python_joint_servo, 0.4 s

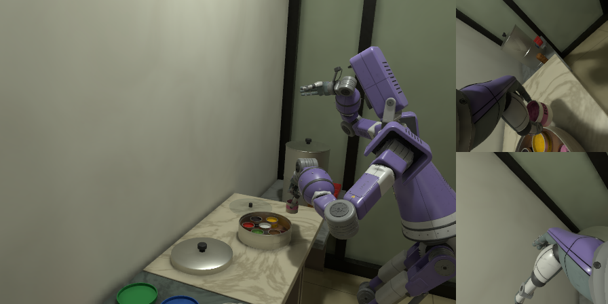R joints 102 53 -25 133 30 -115 138, 501 -290 548, 95 25 -17, 23 -97 -12, 96, tips 15 -12 123, 21 106 124, 4 106 125, -13 107 122. L joints 59 54 -40 132 65 -68 -26, 417 112 125, 30 5 -95, -17 98 -1, 28, tips 15 -16 124, 14 -75 126, 7 -44 64, -10 -41 57. Torso joints 429. Base. Camera 98 1574 744, 37 -89 -27, -92 -39 3
right.servo_j([1.788, 0.929, -0.443, 2.318, 0.525, -2.000, 2.405])
right.gripper.move(0.096)
right.move_thumb(0.015, -0.012, 0.123)
right.move_index(0.021, 0.106, 0.124)
right.move_middle(0.004, 0.106, 0.125)
right.move_ring(-0.013, 0.107, 0.122)
left.servo_j([1.023, 0.937, -0.694, 2.298, 1.131, -1.180, -0.459])
left.gripper.move(0.028)
left.move_thumb(0.015, -0.016, 0.124)
left.move_index(0.014, -0.075, 0.126)
left.move_middle(0.007, -0.044, 0.064)
left.move_ring(-0.010, -0.041, 0.057)
torso.move(0.429)
base.move(0.000, 0.000, 0.000)

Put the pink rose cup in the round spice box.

right.servo_j([1.788, 0.929, -0.444, 2.317, 0.524, -2.000, 2.404])
left.servo_j([0.895, 1.125, -0.579, 2.259, 1.134, -1.047, -0.391])
left.gripper.move(0.013)
left.move_thumb(0.015, -0.035, 0.121)
left.move_index(0.017, -0.057, 0.122)
left.move_middle(0.007, -0.045, 0.063)
left.move_ring(-0.011, -0.043, 0.056)
